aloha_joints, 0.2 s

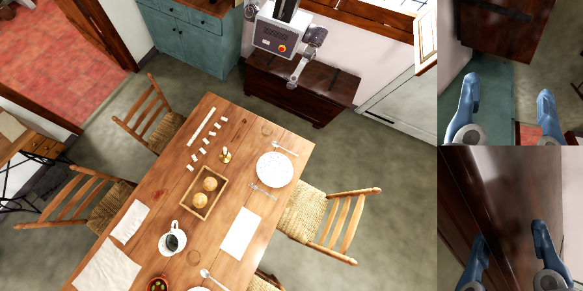R joints 37 -1 2 69 7 85 -86, 195 -213 513, 80 0 -59, 59 0 80, 51. L joints 142 16 47 123 49 -30 -84, 317 138 930, 0 9 -100, -100 1 0, 72. Torso joints 419. Base. Camera -1097 -262 1927, 27 21 -94, 52 -85 -5
[2.483, 0.282, 0.820, 2.150, 0.861, -0.529, -1.457, 0.99, 0.642, -0.018, 0.041, 1.197, 0.120, 1.491, -1.494, 0.71, 0.419, 0.000, 0.000, 0.000]

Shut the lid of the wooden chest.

[2.481, 0.279, 0.820, 2.146, 0.861, -0.528, -1.459, 0.99, 0.558, -0.023, 0.027, 1.046, 0.112, 1.429, -1.492, 0.70, 0.419, 0.000, 0.000, 0.000]
